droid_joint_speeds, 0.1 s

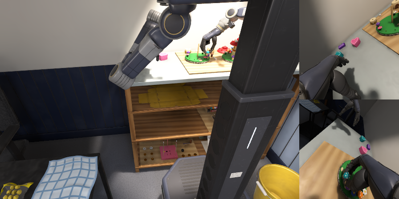R joints 46 87 -96 87 113 -56 -47, 495 -112 948, 0 0 -100, 19 98 0, 17, tips 15 29 124, 24 61 126, 6 60 125, -10 42 56, -22 42 51. L joints 71 46 -73 130 36 -98 32, 407 234 975, 0 0 -100, -100 0 0, 96, tips 15 12 123, 21 -106 124, 4 -106 125, -13 -107 122, -28 -104 102. Torso joints 583. Base. Camera -532 367 1303, 83 -8 -55, -11 -99 -3

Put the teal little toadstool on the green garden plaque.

[-0.81, -0.13, 0.11, -0.75, 0.06, -0.20, -0.28, 0.98, 0.000, 0.000, 0.000, 0.000, 0.000, 0.000, 0.000, 0.000, 0.000, 0.000, 0.000, 0.000, 0.000, 0.000, 0.000, 0.05, -0.05, -0.07, 0.00, -0.05, 0.05, -0.03, 0.00, 0.000, 0.000, 0.000, 0.000, 0.000, 0.000, 0.000, 0.000, 0.000, 0.000, 0.000, 0.000, 0.000, 0.000, 0.000, 0.015, 0.000, 0.000, 0.00]
